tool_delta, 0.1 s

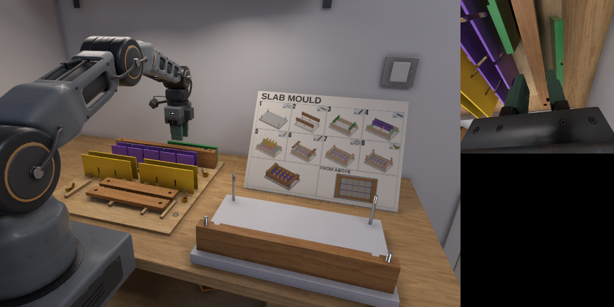R -164 350 977, 0 100 0, 29 0 96, 30. Base. Camera 463, 0 39 92, 100 -1 0

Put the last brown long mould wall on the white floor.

R500500522 B500500500
